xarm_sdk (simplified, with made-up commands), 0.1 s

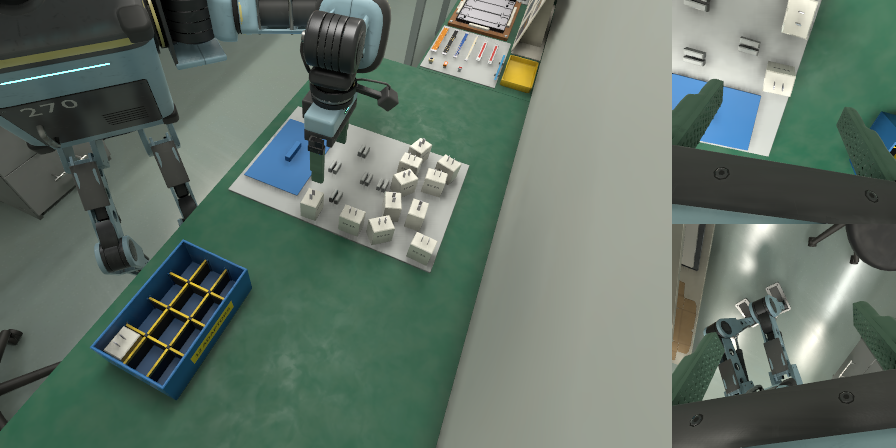R 280 -298 258, 0 0 -100, -26 -97 0, 110. L 455 384 186, 0 0 -100, 68 -73 0, 97. Base. Camera 908 152 682, -51 29 -81, 43 90 5
right.set_servo_cartesian([279.7, -298.5, 257.6, -179.9, -0.2, -14.9])
right.set_gripper_position(850)
left.set_servo_cartesian([454.5, 383.6, 186.5, -179.9, -0.3, 42.9])
left.set_gripper_position(752)
base.move(0.0, 0.0, 0.0)

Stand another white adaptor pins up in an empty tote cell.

left.set_servo_cartesian([448.4, 378.1, 173.8, -179.9, -0.3, 42.8])
left.set_gripper_position(480)
